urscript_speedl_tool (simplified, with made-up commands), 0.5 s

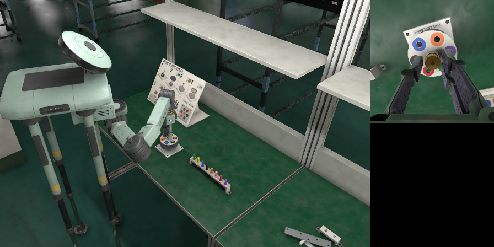R -92 1106 1382, 0 100 0, -41 0 91, 34. Base. Camera 2013, 0 60 80, 100 0 0

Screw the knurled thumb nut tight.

speedl(in_tool([0.000, 0.001, -0.001, 0.01, 0.01, -0.85]), a=5)
rq_move(213)
set_base([0.000, 0.000, 0.000])
